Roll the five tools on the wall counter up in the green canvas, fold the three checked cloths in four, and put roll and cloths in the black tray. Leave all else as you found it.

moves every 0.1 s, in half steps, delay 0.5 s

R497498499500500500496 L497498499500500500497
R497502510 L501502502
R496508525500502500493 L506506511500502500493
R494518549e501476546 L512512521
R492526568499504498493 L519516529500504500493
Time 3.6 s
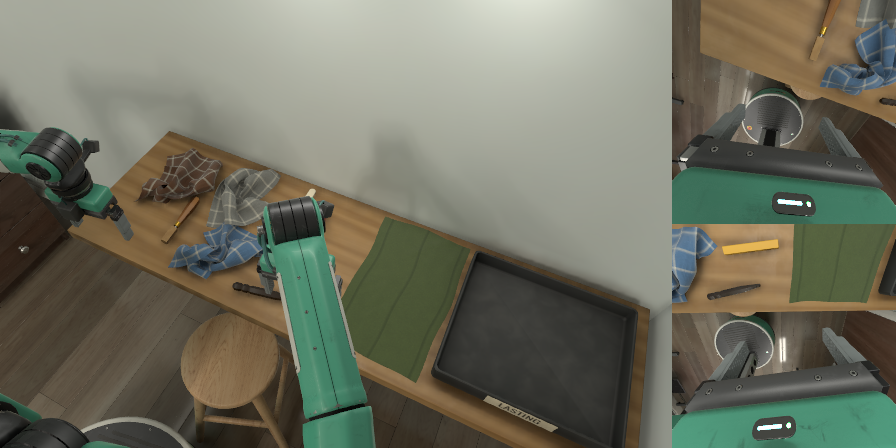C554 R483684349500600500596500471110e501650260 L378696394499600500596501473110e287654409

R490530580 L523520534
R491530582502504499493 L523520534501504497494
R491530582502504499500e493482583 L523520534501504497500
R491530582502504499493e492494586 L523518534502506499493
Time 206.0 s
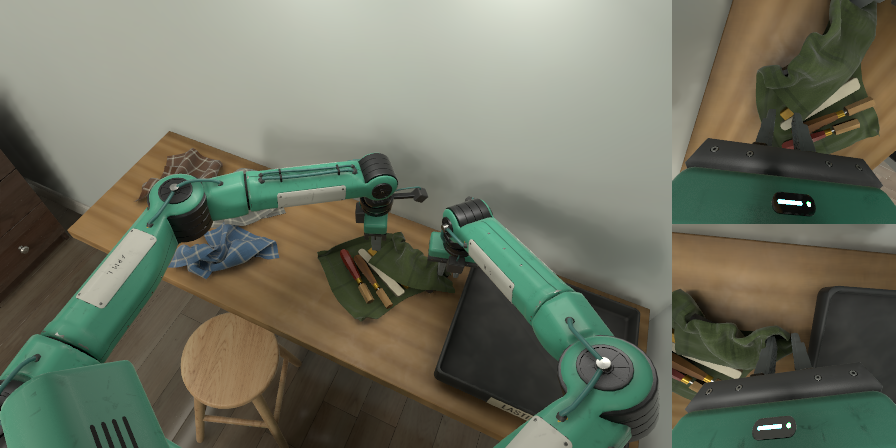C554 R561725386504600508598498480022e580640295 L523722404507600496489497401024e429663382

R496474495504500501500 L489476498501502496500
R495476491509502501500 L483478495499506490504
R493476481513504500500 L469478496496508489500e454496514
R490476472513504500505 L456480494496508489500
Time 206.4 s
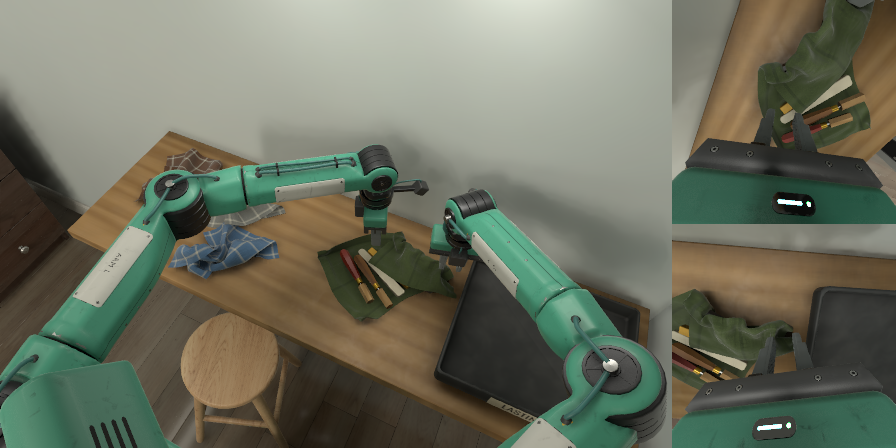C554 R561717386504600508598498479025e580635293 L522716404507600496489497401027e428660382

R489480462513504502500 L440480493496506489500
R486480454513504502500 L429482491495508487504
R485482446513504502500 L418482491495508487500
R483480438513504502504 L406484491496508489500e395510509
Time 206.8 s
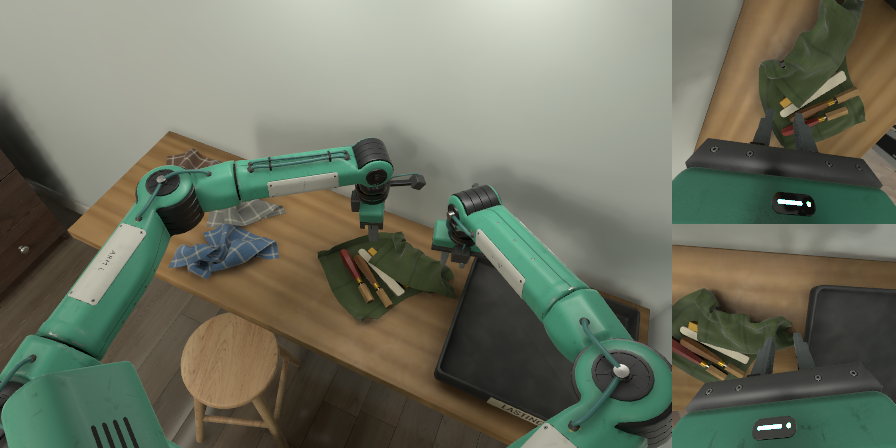C554 R561713385503599511598499479028e581633291 L521712404510599496488497401031e424659383

R482482432513504502500 L397486490494508489500e386506502
R481484428513502502500e523488433 L392486489494508489504
R484490429513502502500e520490436 L395490490496508489500
R484490436511504500503 L406490493497506491500
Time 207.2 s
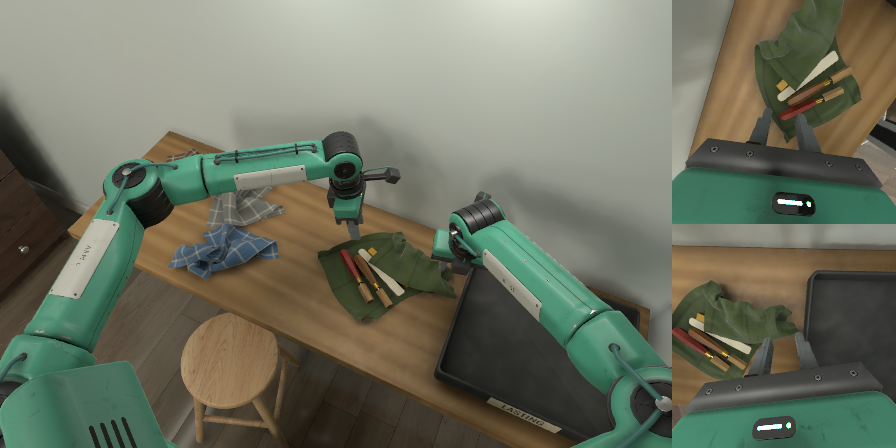C554 R559708376503598522597502475033e588628277 L507708403519598492481496402035e402659388

R487496450506504500500 L427496492495504493500
R492496465504502501500e515516471 L449496494
R498498482e512518485 L473498497499502498500
hold
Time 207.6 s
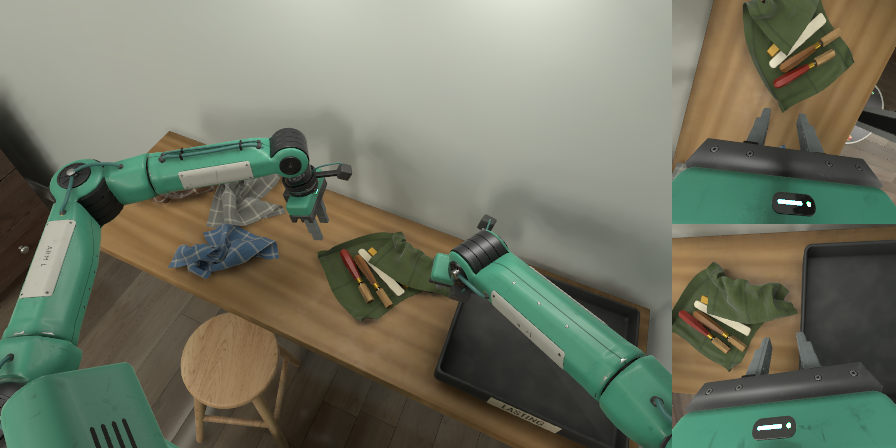C554 R555705362503595532596506474037e593625262 L486705401527596488475495403039e377660387

hold
R497498499
hold
R495498498499506503500 L501498497501502502500
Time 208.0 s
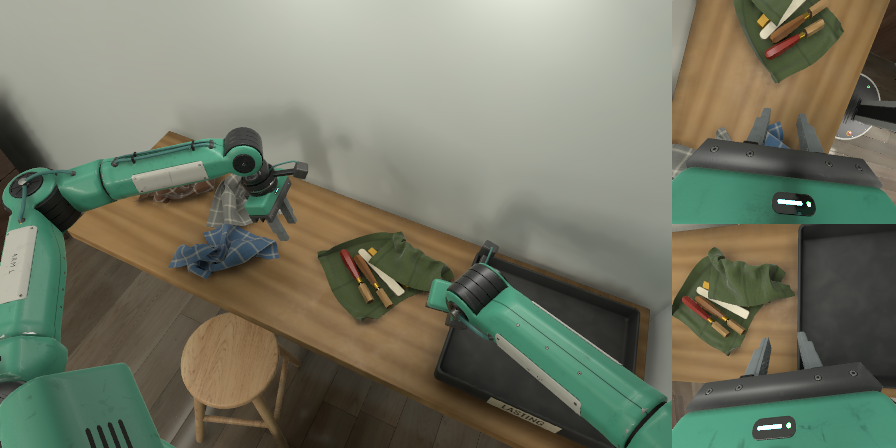C554 R553704353504593536596507472040e596627255 L473704400531594485472494404039e366662384

R491498499499514504496 L504498499503506501497
R485500499498524507500 L508500499503508503500
R478500499496530508497 L510502499503510503500
R477500500496532508500 L511502496505512502500
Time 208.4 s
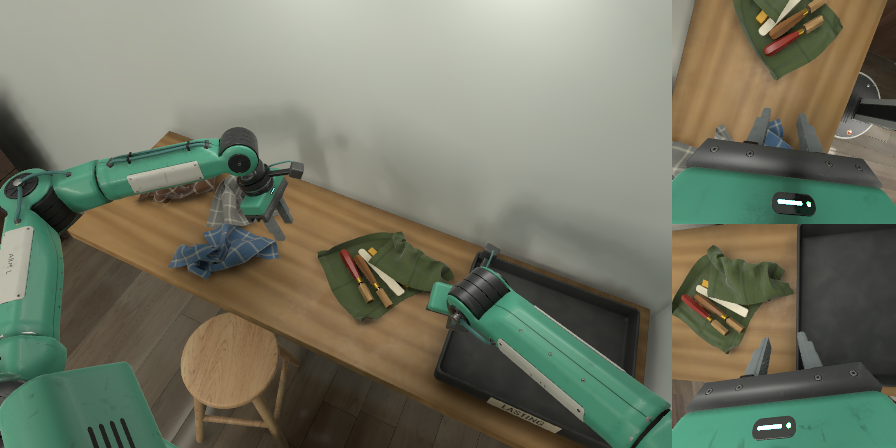C554 R553704353503593536596508472040e596628254 L472704400531594485472494404039e365662384

R477500500497532510500 L510502499505512502496
R477500500497534510500e485486529 L510502499505510502500
R477500500495534510496 L509502497506510504497
R477500502495532510500 L509504497506512504500
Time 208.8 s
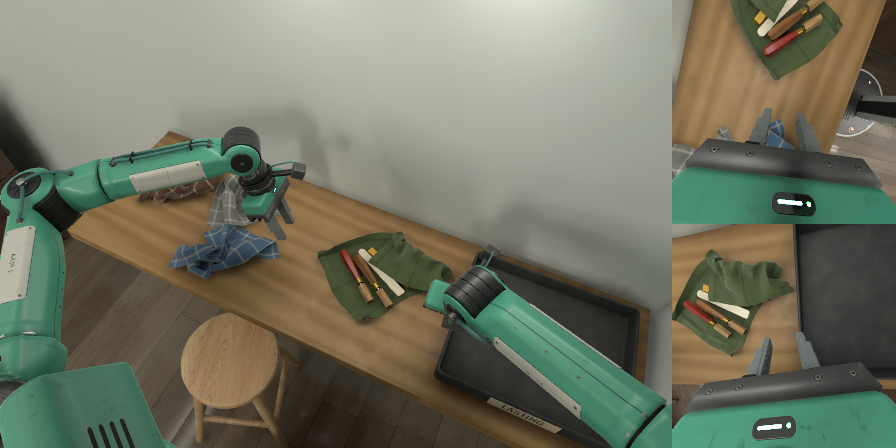C554 R552704353504594535592510463036e596627256 L473704400530594485469495405036e366662385

R477502502497532510497 L511504496505512502500
R477502502496532508500 L512504498505512502500
R477502500496532508500 L512504498505510502496
R477502500497534510500 L511506496503510503500
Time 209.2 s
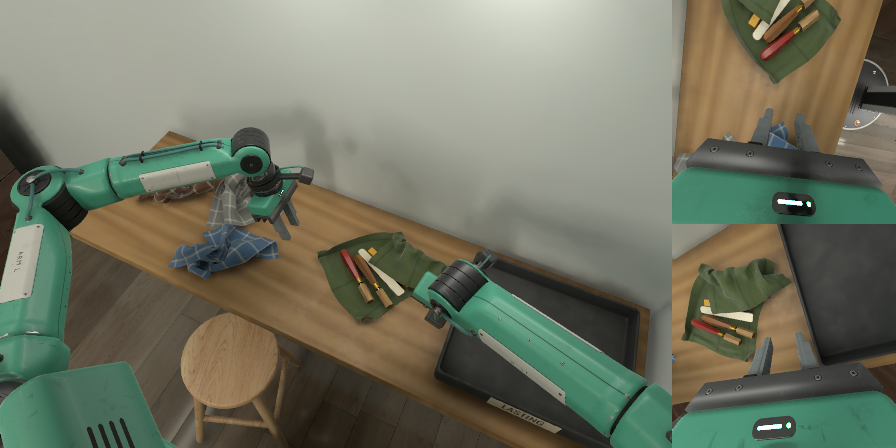C554 R547705353506595531580514441034e593625261 L475705400527595486461497408032e370662386

R477504502497534510496e484492527 L511506496504512505500
R477504502497532510500 L509506497506512504500
R477504502495532510497 L511506496505512502495
R477504502495532510500 L511506496505512502500
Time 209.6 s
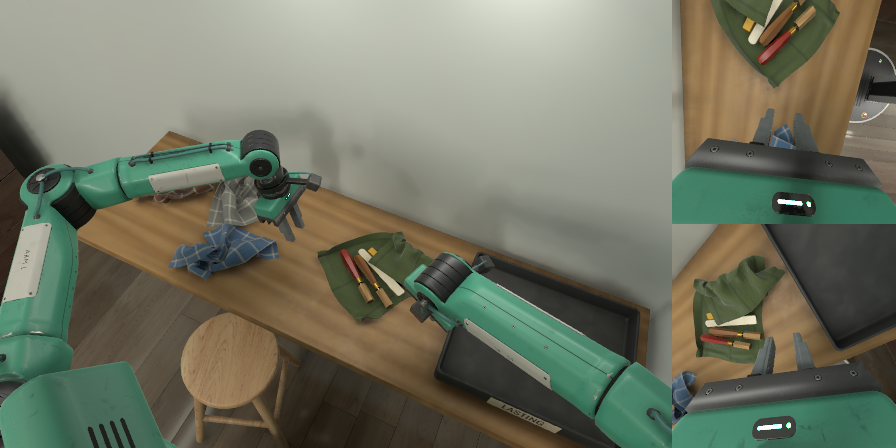C554 R542705353507596526562517424027e590623267 L478706400523597487453500412029e374661386

R478504504497532510500 L511508496505510502500
R476504504497534510500 L511508496505510502500
R475504502497534510496 L511508496505512502496
R476504504496532508500e483496525 L511508496506512504500
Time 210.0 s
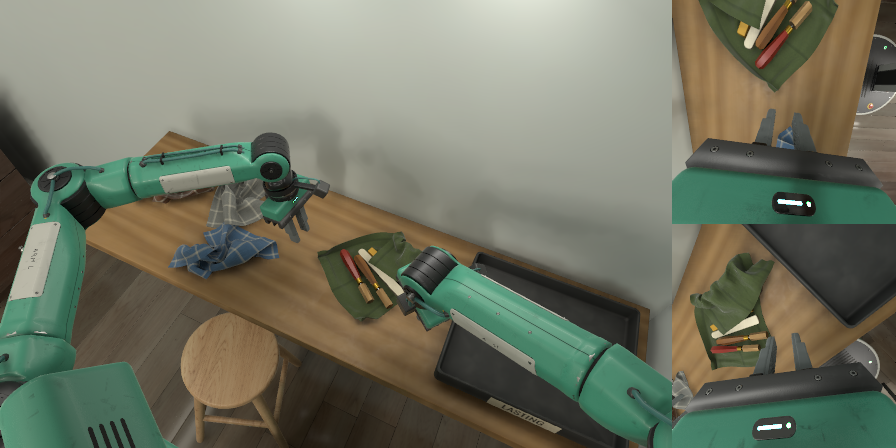C554 R537706354506597522538518409020e587621272 L480708399519598489445501416020e379661387

R478506504496532508497e483496525 L511508494506510504497
R478506504497534510500e485498524 L511508494505510502500
R478506504497534510500 L511508494505512502500
R477506506497532510500 L511508496503512503500
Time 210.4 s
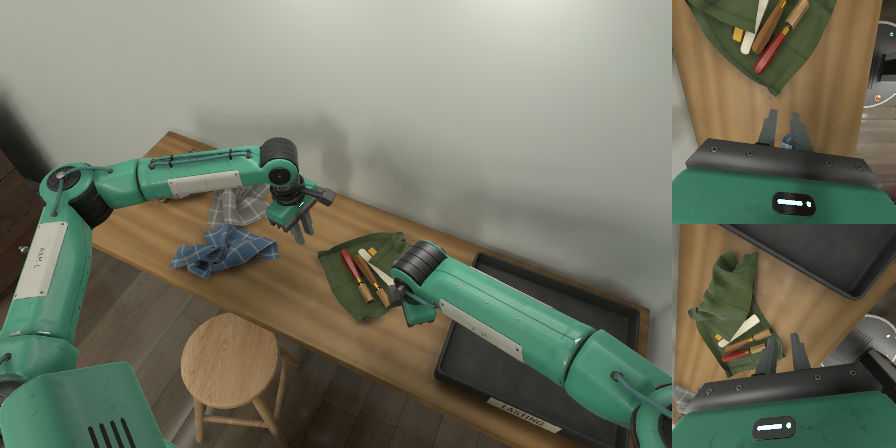C554 R533707355504598518517517403020e585621276 L483710399516598490440502420020e382662388

R477506508497532510497 L511508496504512505496
R477506508496534508500 L511510494506512504500
R477506506496532506500 L511510494505512502500
R475510507495532504500 L513510493503512503500
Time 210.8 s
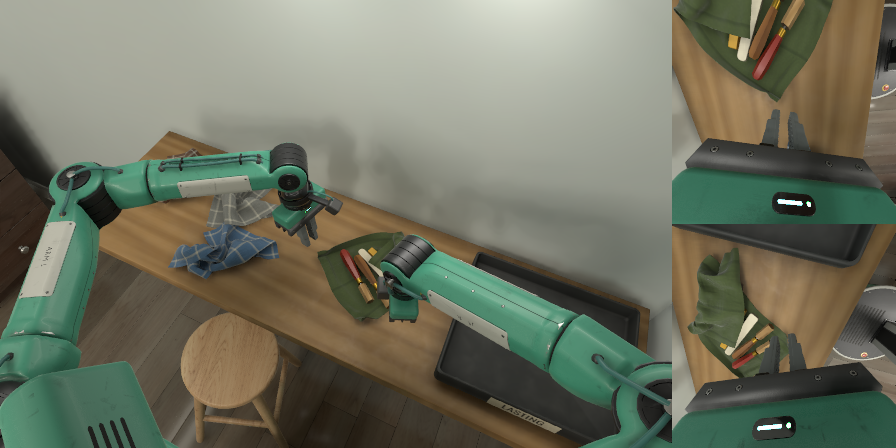C554 R528709356501599514488514402013e581620281 L486712398513599493432504426013e387662388

R475512509496534501500e471498533 L514510493503512503500
R474516511496534501500e468496535 L516512492503512503500
R474518509496534501503 L514514493503512503503
R472520510496534501500 L516514490503512503503
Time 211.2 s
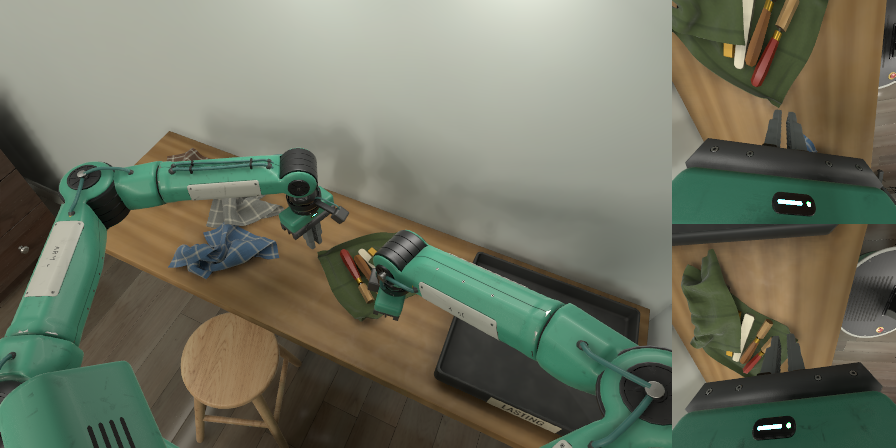C554 R524711358499599511467510406010e579620285 L488714398510599495427504432009e390662388

R474522509494534502497 L516514490504512505500
R475524509494534502500 L514516493504514505496e527500499
R479524505496534499497 L513516493503514503500e525502500
R483522506496534499500 L509516495503512503500e521504499
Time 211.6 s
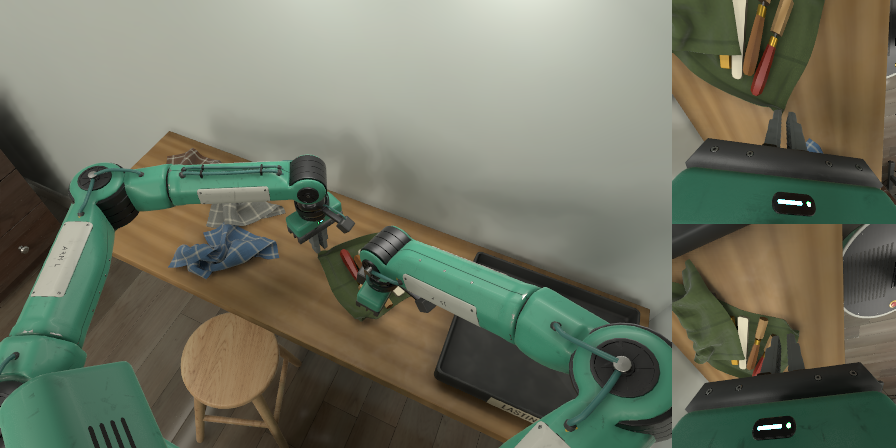C554 R518714360499600507442506418010e572619292 L491717396507600497420503440009e395663388

R484522503496532501500 L506516494501512504500
R492522501496526501500 L503516497501510504500
R497520499498520501500 L501518497503508501500
R499518498 L501518497
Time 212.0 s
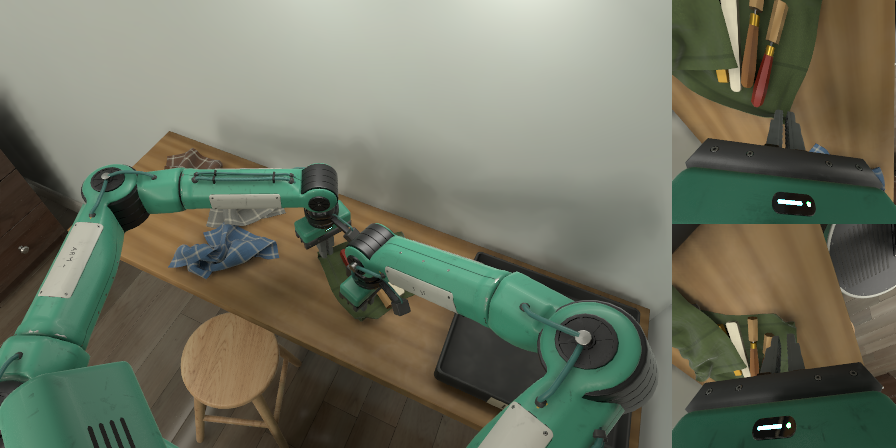C554 R513719362500600504426502433010e568620298 L494721395503600498415502447005e399663388

R497518497500504500500 L499516498
R499520498 L499518498
R499520498 L499518498501500502500
R499518498 L499518498
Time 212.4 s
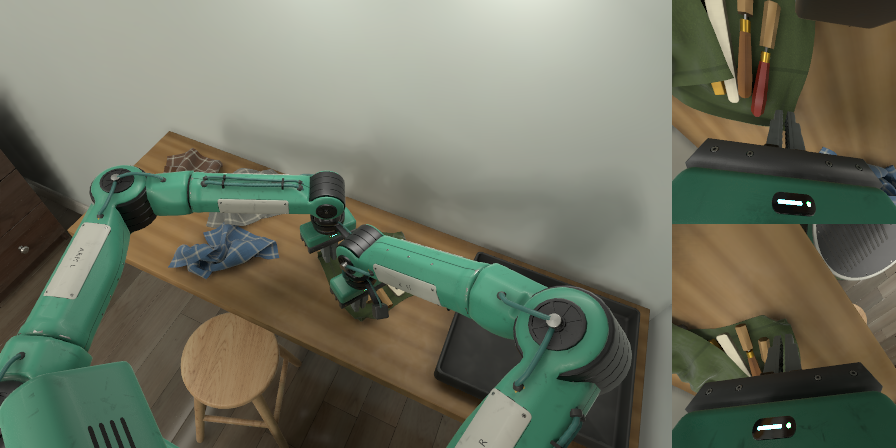C554 R510724363500600500413500451005e564622302 L496724395501600499411500455005e402664388

R499514498 L499514498
R499508498 L499510498
R499504498500498500497 L501506497
R499502498 L501504497500500500497
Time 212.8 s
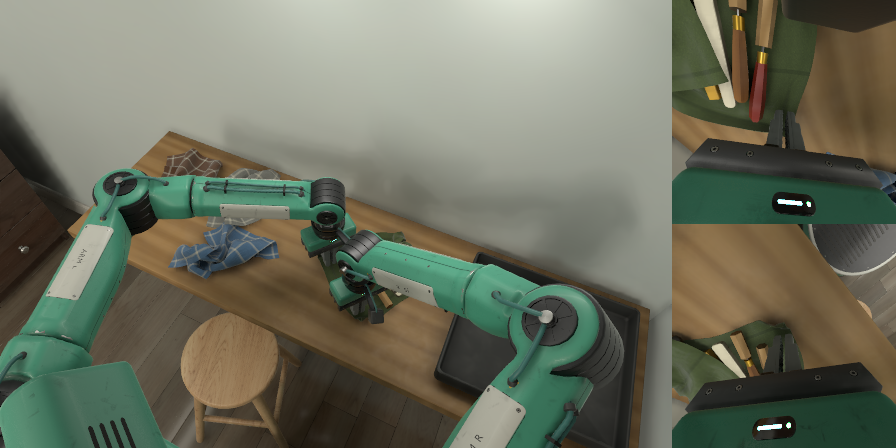C554 R510729364500600500410500456005e563625304 L496729395501600500410501456005e403667388

R499500498499500498507
L499500498500500500507
hold
hold
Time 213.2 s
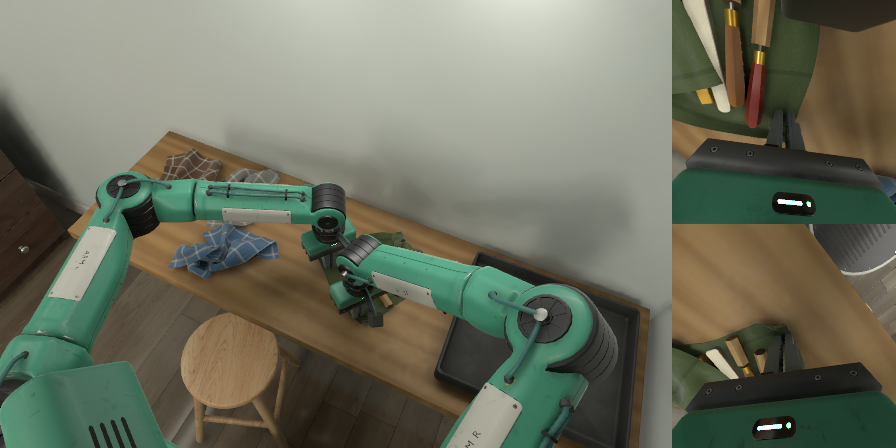C554 R510731363500600500410500456005e563626305 L496732395500600500410500456005e403668388

hold
hold
hold
hold
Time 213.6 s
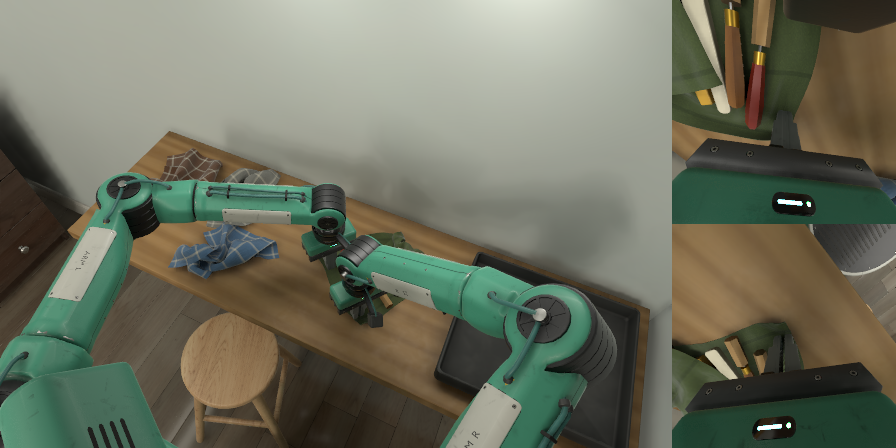C554 R510732363500600500410500456004e563626305 L496732395501600499410501456000e403668388

R504500494500496500500 L497500492501496502500
R509500488500492500500 L497500484501492502500
R512500481500488500500e508498493 L497500473501488502500
R513500476499484498500 L497500467500484500500
R514500474499484498500 L496500465500484500500
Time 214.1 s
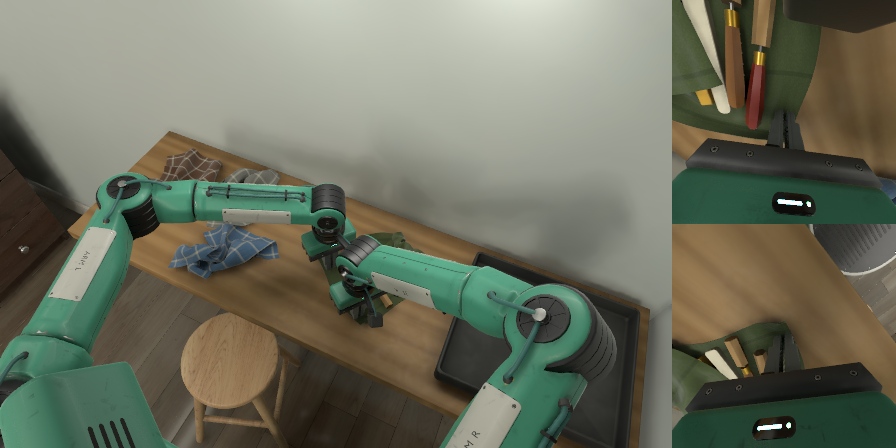C554 R510732363500600500410500456004e563626305 L496732395501600500410501456004e403668388

R515500476500484500500 L497500467500484500500
R515500478500484500500e524512485 L499500466500484500500
R515500478500484500500e526518484 L499500466500484500500
R513500476499484498500e528522484 L496502465500484500500e502498499
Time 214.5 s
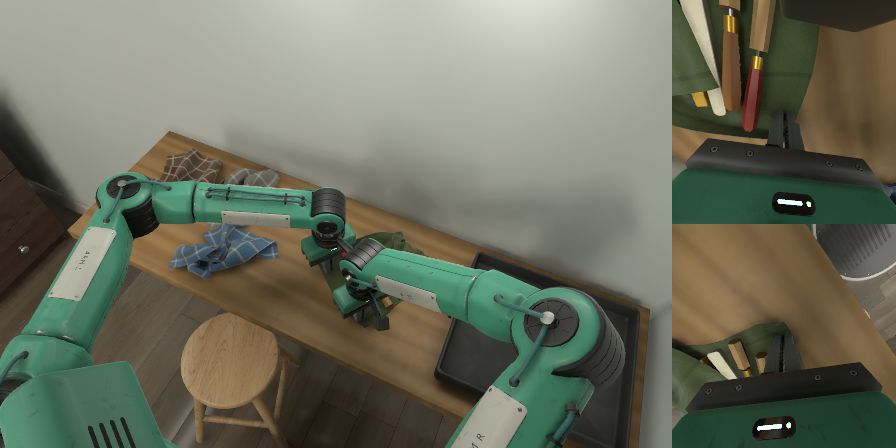C554 R512732361500600500414500449004e565625303 L495732390500600500414500449004e402668388

R514500478499484498500e526522484 L496500465500484500500
R514500478498484501500 L496500465500484500500
R514500478498484501500 L499500466500484500500
R512500479500484500500 L499500466498484501500
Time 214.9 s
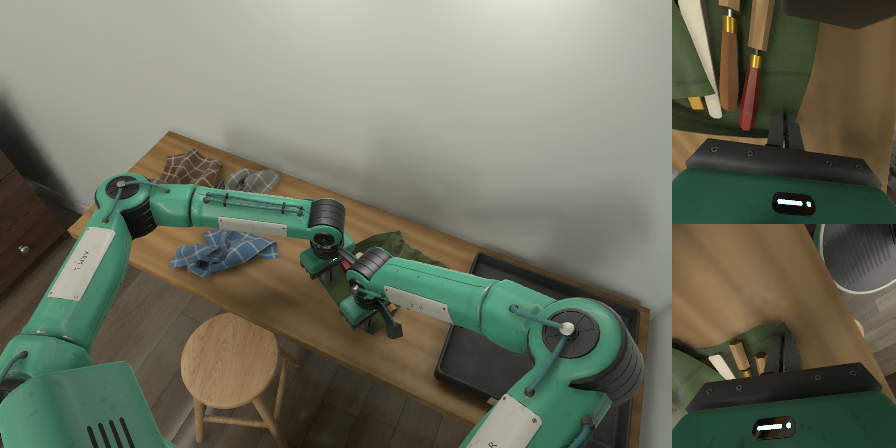C554 R515732357500600500420500440004e569625300 L495732385500600500420500440004e402669388

R512500481500484500500 L499502466498484501500
R512500481500484500500 L498502465500484500500
R512500479499486498500 L498500465500486500500
R512500479499486498500 L498500465500486500500
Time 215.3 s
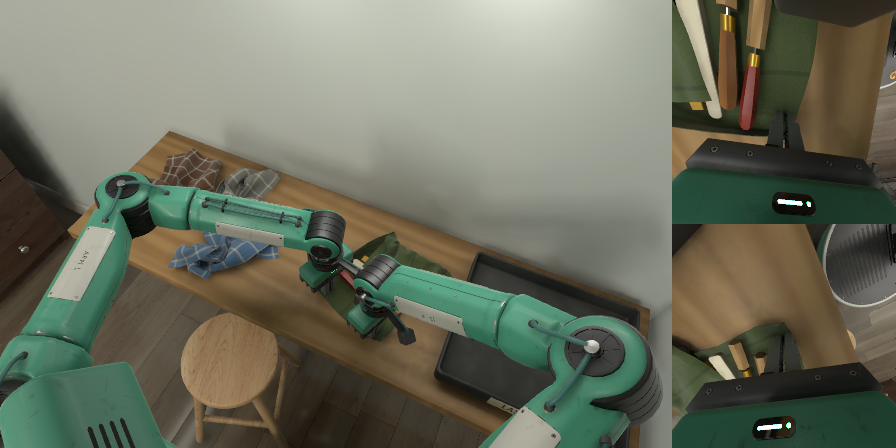C554 R518732352500600500427500431004e574628296 L495732378500600501427501431004e402668388

R512500481500484500500 L499502466500484500500
R512500481500484500500 L499502466500484500500
R513500483500486500500 L499502466498486501500
R510500481500486500500 L499502466498486501500
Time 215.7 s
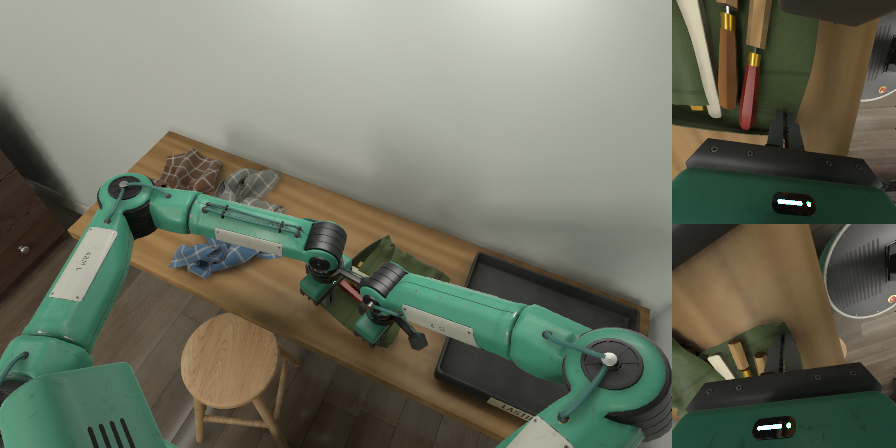C554 R521732348500600500437500423004e578629292 L495732370500600500436500423004e403669388

R510500481499486498500e515516488 L499502466500486500500
R509500484499486498500e519522487 L500502468500486500500
R508500487500488500500e519524487 L499502473500488500500
R507500489500492500500e512518492 L499502479500492500500
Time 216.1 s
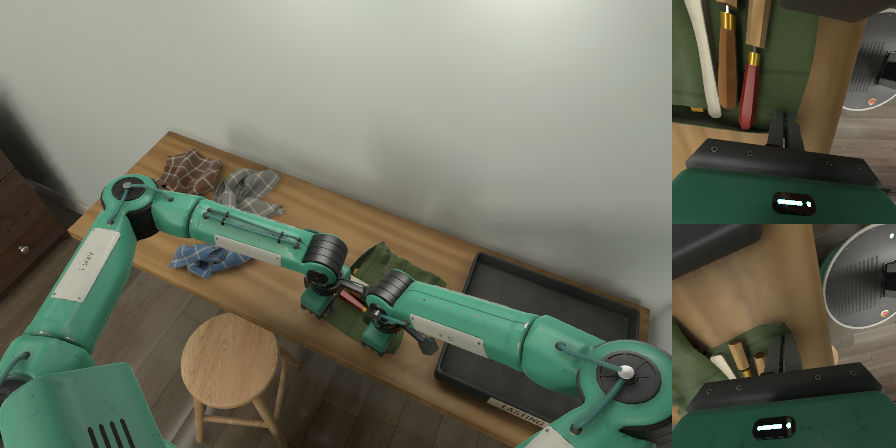C554 R523732345500600500446500416004e581629288 L495732363500600500445500416004e405669387

R504500492500494500500e505508496 L499502485500494500500
R501500496e500504500
L497502497
hold
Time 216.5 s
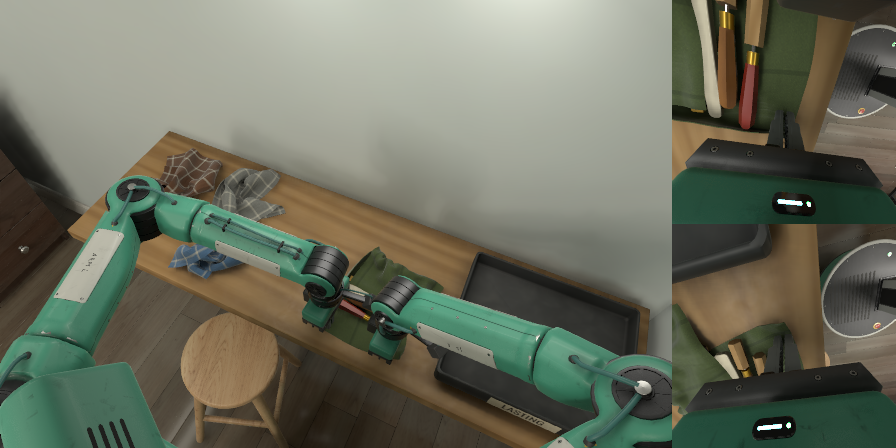C554 R525732342500600500454500411004e585632285 L495732357501600500454500411004e407670387

hold
R499490498 L497492499e500492500
R499480498499500498505 L497480499500500500505e498486501
R500466500 L496464501500500500500e496482501
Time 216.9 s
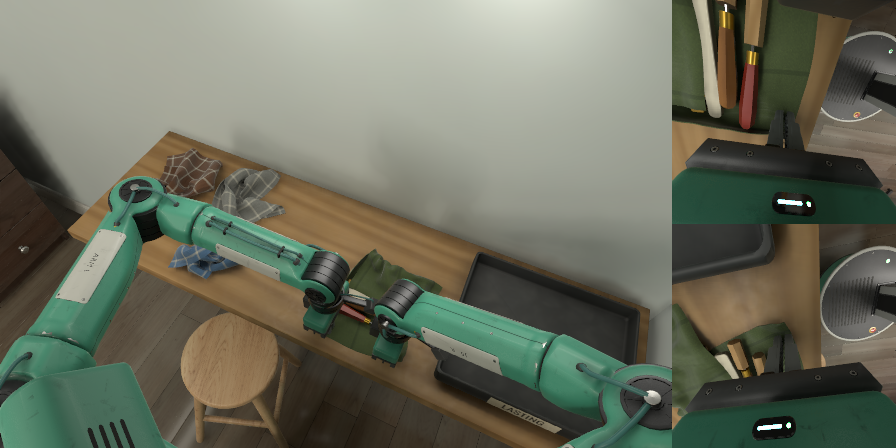C554 R526732341499600500457500410004e586633284 L495732356501600500456501410004e408670387

R500456500500500500503 L494456502500500500504e494480502
R503452501 L493454505e494474502
R509454501500500500507 L491454505499500498507
R520458503 L482456515496500495500
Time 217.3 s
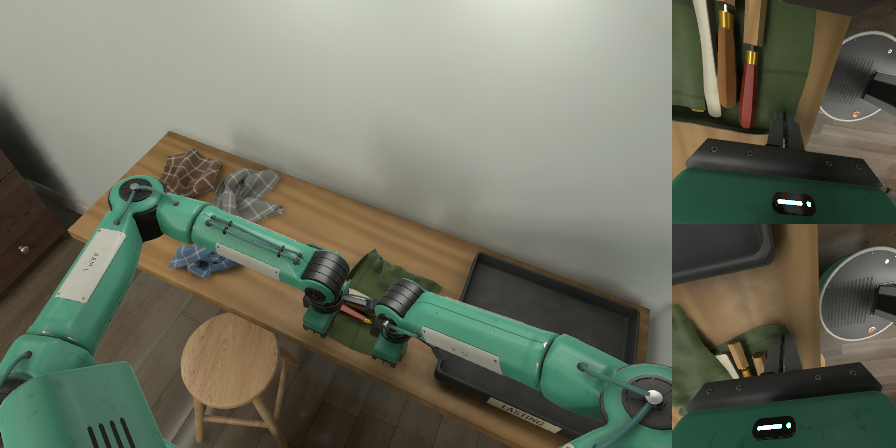C554 R526730341500600500457500410004e586632283 L495731356501600500456500410004e408669387

R537458508500502500508 L469456528494500489508
R560462515 L452460544493500487500
R579462521500500500505 L438460558493500487506
R588466522 L433464564495500487500
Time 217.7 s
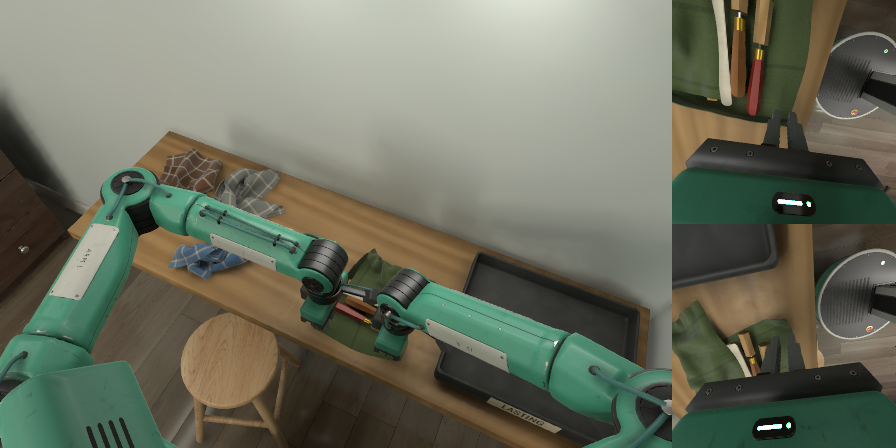C554 R527722341500600500457500410018e586628281 L494723356501600500456500410018e407665387

R584474521499500498503 L436472559496500489500
R570480518 L447480548497500492500
R551486512e503498490 L462484537496500495500e451496492
R527492505e501500497 L479492520
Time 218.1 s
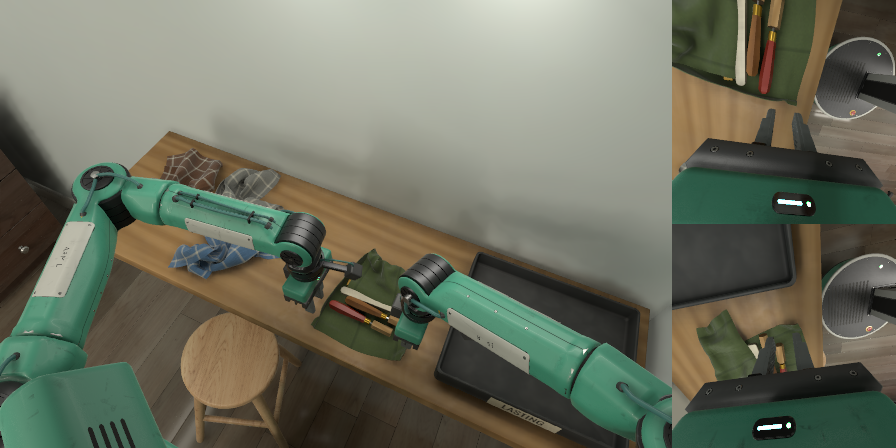C554 R537714343500600500456500410031e589627274 L487714364508600496456500410032e395662388

Re499500503 L491496505500500500503
hold
hold
hold
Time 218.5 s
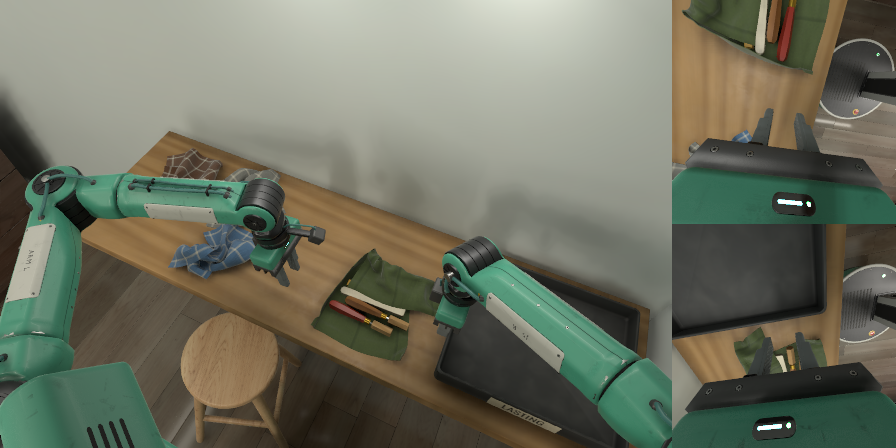C554 R553709348500600500457500410034e592628267 L475709375515599493456500410032e375663387

hold
R497508510500498500500
R495518521500496500500
R493530534500492500500
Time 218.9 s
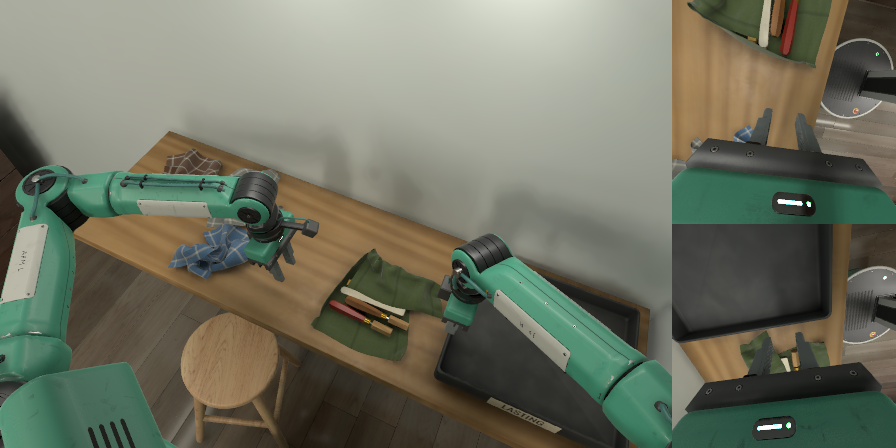C554 R555708349500600500457500410034e592628267 L473708377516598492456500410035e372662386

R492536543502490499500
R490538544502490499500
R491536541500490500500
R494534536500490500500
R494532530502490499500
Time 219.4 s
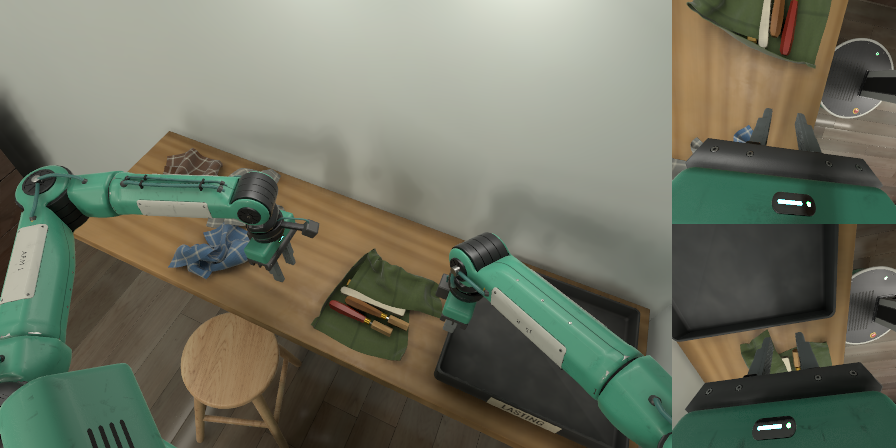C554 R555710351500600499458500409034e592629269 L473708377516598492456500410035e372662386

R494528525502488499500
R496526518500488500497
R498526511500490500500
R498522507500492500500e493514517
